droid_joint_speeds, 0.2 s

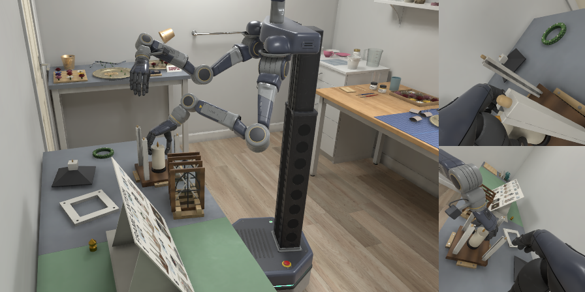R joints -19 71 17 47 31 -100 -63, 603 55 1138, 1 21 -98, 9 97 21, 96, tips 15 -12 123, 21 106 124, 4 106 125, -13 107 122, -28 104 102. L joints 59 43 -79 100 13 -73 30, 545 270 954, 9 20 -98, -99 -4 -10, 47, tips 17 -16 125, 22 -78 126, 4 -78 126, -12 -90 122, -28 -92 108. Torso joints 661. Base. Camera 467 1717 1647, -11 -90 -42, -99 11 2

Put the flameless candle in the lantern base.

[0.00, 0.00, 0.00, 0.00, 0.00, 0.00, 0.00, 0.00, 0.000, 0.000, 0.000, 0.000, 0.000, 0.000, 0.000, 0.000, 0.000, 0.000, 0.000, 0.000, 0.000, 0.000, 0.000, 0.03, -0.01, -0.09, -0.05, -0.03, 0.08, 0.05, 0.67, 0.000, 0.000, 0.000, 0.000, 0.000, 0.000, 0.000, 0.000, 0.000, 0.000, 0.000, 0.000, 0.000, 0.000, 0.000, 0.002, 0.000, 0.000, 0.00]
